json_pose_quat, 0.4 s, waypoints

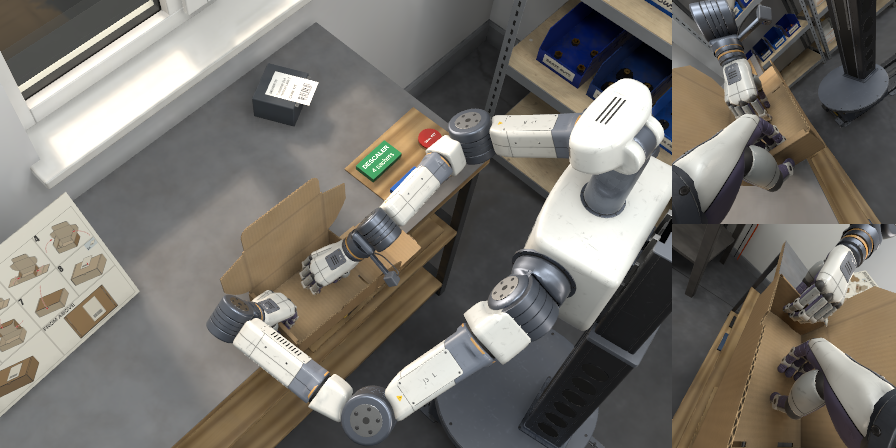R 477 254 819, 20 -5 -98, 44 90 5, 32, tips 15 23 124, 22 69 125, 4 70 125, -12 70 121, -27 72 109. L 486 409 844, 0 1 -100, 20 98 1, 10, tips 17 -37 121, 20 -61 124, 4 -62 123, -12 -62 120, -27 -66 109. Base. Camera 7 929 2538, 27 -41 -87, -82 -57 1
{"right": {"position": [0.477, 0.254, 0.819], "rotation": [0.104, 0.229, 0.968, 0.001], "gripper": 0.032, "thumb": [0.015, 0.023, 0.124], "index": [0.022, 0.069, 0.125], "middle": [0.004, 0.070, 0.125], "ring": [-0.012, 0.070, 0.121], "little": [-0.027, 0.072, 0.109]}, "left": {"position": [0.486, 0.409, 0.844], "rotation": [0.001, -0.103, -0.995, -0.006], "gripper": 0.010, "thumb": [0.017, -0.037, 0.121], "index": [0.020, -0.061, 0.124], "middle": [0.004, -0.062, 0.123], "ring": [-0.012, -0.062, 0.120], "little": [-0.027, -0.066, 0.109]}, "base": [0.000, 0.000, 0.000]}

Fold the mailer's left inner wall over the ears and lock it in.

{"right": {"position": [0.479, 0.253, 0.813], "rotation": [0.103, 0.230, 0.968, 0.003], "gripper": 0.030, "thumb": [0.015, 0.025, 0.124], "middle": [0.004, 0.069, 0.125]}, "left": {"position": [0.493, 0.419, 0.890], "rotation": [-0.001, -0.103, -0.995, 0.002], "gripper": 0.012, "thumb": [0.016, -0.035, 0.121], "index": [0.020, -0.062, 0.124], "middle": [0.004, -0.061, 0.123], "ring": [-0.012, -0.065, 0.120], "little": [-0.027, -0.068, 0.109]}}
